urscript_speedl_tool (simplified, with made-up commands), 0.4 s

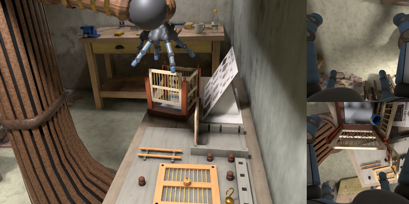R 25 382 1190, -1 100 -2, 32 -2 -95, 195, tips 0 -111 179, 146 0 157, 0 109 179, -145 0 159. L -72 568 2072, 0 100 0, 62 0 -79, 195, tips 0 110 179, 110 0 179, 0 -110 179, -110 0 179. Camera 673, -3 44 90, 100 7 0

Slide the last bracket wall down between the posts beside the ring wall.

right: speedl(in_tool([0.012, 0.010, 0.001, 0.03, -0.04, -0.41]), a=5)
right: rq_move(38)
right: set_thumb([0.000, 0.031, 0.001])
right: set_index([0.000, 0.000, 0.000])
right: set_middle([0.000, -0.043, 0.001])
right: set_ring([0.000, 0.000, 0.000])
left: speedl(in_tool([0.000, 0.000, 0.000, 0.00, 0.00, 0.00]), a=5)
left: rq_move(0)
left: set_thumb([0.000, 0.000, 0.000])
left: set_index([0.000, 0.000, 0.000])
left: set_middle([0.000, 0.000, 0.000])
left: set_ring([0.000, 0.000, 0.000])
